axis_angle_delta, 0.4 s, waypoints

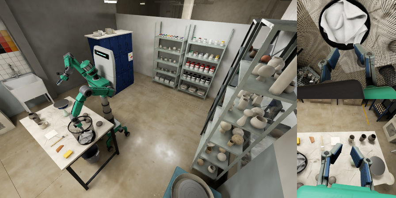R 455 -133 622, 78 -13 -62, -17 -99 0, 22. L 516 296 190, -10 0 -99, 0 -100 0, 36. Base. Camera 719 1470 1397, -62 -49 -62, -64 77 3

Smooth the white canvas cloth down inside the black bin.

right position: 0.1 0.0 0.0
left position: -0.6 2.6 -8.9; rotation: -0.50 0.52 -0.69 3.7; gripper: 1.9
base: 0.0 0.0 0.0
